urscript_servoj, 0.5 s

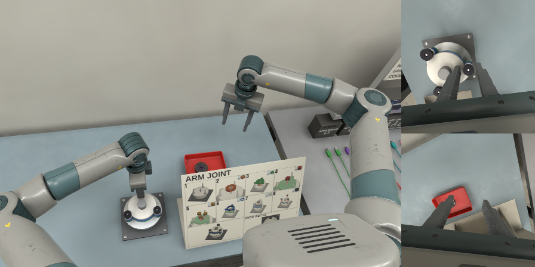R joints 89 38 -89 95 -91 90 -87, 646 -220 228, 0 0 -100, -59 -80 0, 68. L joints 68 37 -81 113 -108 93 158, 533 154 109, 0 0 -100, 99 -10 0, 37. Torso joints 800. Base. Camera 59 170 1079, 54 -24 -80, -29 -95 9
servoj([1.5519, 0.6716, -1.5548, 1.6512, -1.5902, 1.5748, -1.5258]) # right
rq_move(119) # right
servoj([1.1830, 0.6423, -1.4058, 1.9719, -1.8840, 1.6218, 2.7631]) # left
rq_move(182) # left
set_torso([0.800])
set_base([0.000, 0.000, 0.0000])

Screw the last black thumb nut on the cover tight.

servoj([1.5521, 0.6719, -1.5548, 1.6523, -1.5903, 1.5748, -1.5252]) # right
servoj([1.2241, 0.6471, -1.4619, 1.9756, -1.8719, 1.5813, 2.1522]) # left
rq_move(255) # left
set_base([0.000, 0.000, -0.0002])
